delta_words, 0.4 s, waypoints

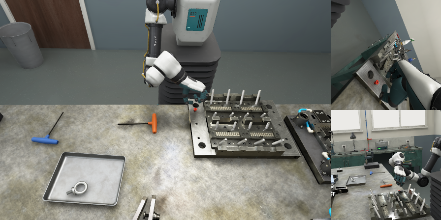R 156 620 582, 16 92 -35, 98 -12 13, 9, tips 17 29 107, 18 64 108, 6 43 74, -10 40 66, -22 39 60. Camera 686, 3 75 66, 100 -5 0

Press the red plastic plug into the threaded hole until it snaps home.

R right 5 down 11 near 3 tipnear 5 ccw 10 tipleft 1 close 1t500501499i500500500m500500500r500500500l501500500
